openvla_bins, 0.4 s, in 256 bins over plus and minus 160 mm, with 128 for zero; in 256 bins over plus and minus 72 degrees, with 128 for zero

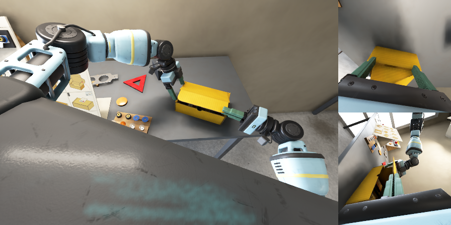R 215 -6 532, -90 -37 25, 2 -59 -81, 2. L 46 -112 681, 36 63 69, 37 -77 51, 99. Base. Head 21 56. Camera 584, 0 -56 -83

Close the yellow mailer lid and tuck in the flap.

136 108 132 168 141 120 8 128 128 128 128 128 128 229 128 128 128 128 128
